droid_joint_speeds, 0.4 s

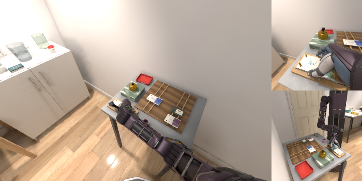R joints 23 9 -44 92 -18 -66 110, 563 11 812, 48 49 -73, 70 -71 -1, 37, tips 12 5 105, 13 73 105, 5 37 62, -8 34 55, -18 33 49. Torso joints 666. Base. Head -10 47. Camera 130 -15 1388, 68 -12 -73, -17 -99 0

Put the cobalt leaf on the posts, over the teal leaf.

[0.02, 0.10, 0.01, 0.23, 0.10, -0.16, -0.06, 0.54, 0.000, 0.000, 0.000, 0.000, 0.000, 0.000, 0.000, 0.000, 0.000, 0.000, 0.000, 0.000, 0.000, 0.000, 0.000, 0.000, 0.000, 0.000, 0.000, 0.00, 0.00]
